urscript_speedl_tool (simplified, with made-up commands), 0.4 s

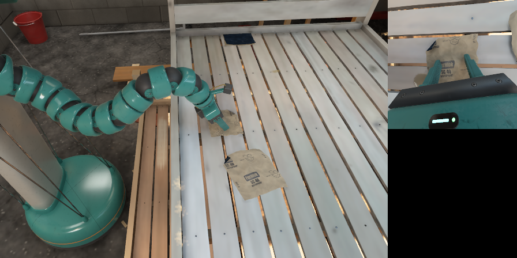R 89 679 666, 49 86 13, 26 0 -96, 55. Camera 1144, -1 73 68, 100 1 0

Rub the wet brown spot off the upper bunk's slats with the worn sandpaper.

speedl(in_tool([-0.089, -0.028, -0.051, 0.18, 0.02, -0.31]), a=5)
rq_move(127)
